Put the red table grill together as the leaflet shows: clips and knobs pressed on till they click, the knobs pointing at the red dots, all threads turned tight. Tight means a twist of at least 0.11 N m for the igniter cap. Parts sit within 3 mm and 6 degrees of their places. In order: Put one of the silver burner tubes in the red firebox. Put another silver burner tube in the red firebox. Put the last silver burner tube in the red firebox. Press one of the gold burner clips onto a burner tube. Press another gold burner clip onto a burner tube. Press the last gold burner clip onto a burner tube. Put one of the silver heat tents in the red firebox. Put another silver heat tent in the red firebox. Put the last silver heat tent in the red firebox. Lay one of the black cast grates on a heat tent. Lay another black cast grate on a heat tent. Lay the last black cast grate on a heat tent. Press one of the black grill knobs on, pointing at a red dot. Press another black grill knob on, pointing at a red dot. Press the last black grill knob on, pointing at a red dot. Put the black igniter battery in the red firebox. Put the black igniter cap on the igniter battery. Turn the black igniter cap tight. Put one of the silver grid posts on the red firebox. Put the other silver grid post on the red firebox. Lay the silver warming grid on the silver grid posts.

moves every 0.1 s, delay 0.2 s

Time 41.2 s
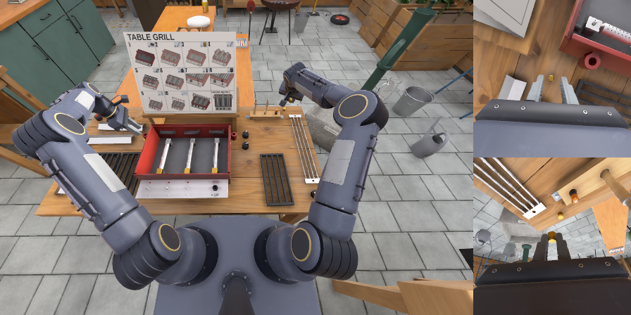C560 R567645418525586544413500549015e576576321 L385655376533594509527500404031e398575303

R449489470
R447489469
R447490469e480488495
R448490469e479491496
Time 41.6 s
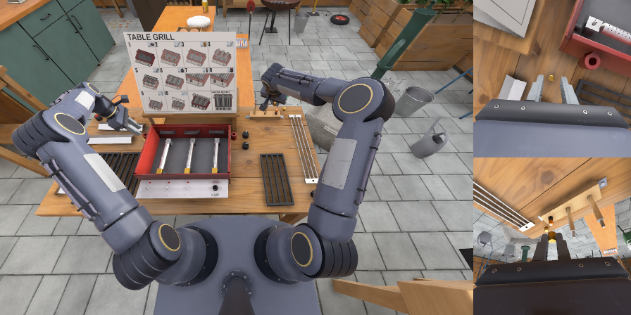C560 R544640405525586544413500549015e568564316 L385655376533594509527500404031e398575303

R448490470e477492497
R447489469
R447490469
R447492469
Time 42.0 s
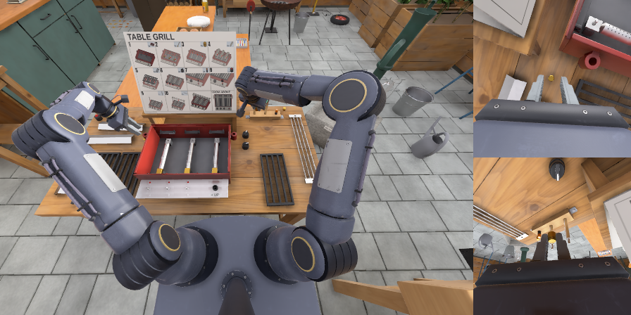C560 R521635393525587544413500549015e559559313 L385655376533594509527500404031e399575303

R447495469
R447501469
R449508469
R454518472
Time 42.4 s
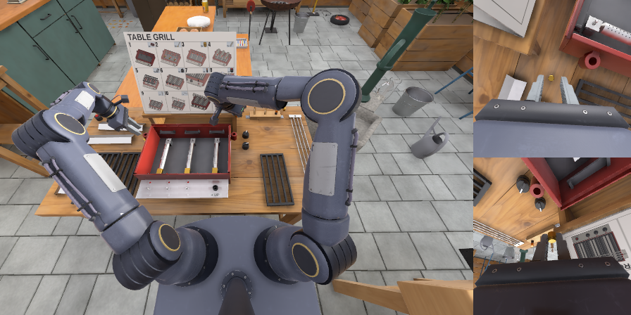C560 R498633380525587543413500549015e546556312 L385655376533594509527500404031e399575304

R465527479
R478532486e479517508
R489530492e488516509
R497521497
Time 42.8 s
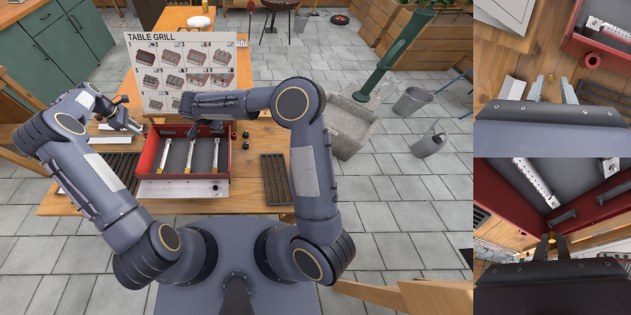C560 R480642369525587543413501550015e531560312 L385655376533594509527500404031e399575304

R500509499
hold
hold
hold
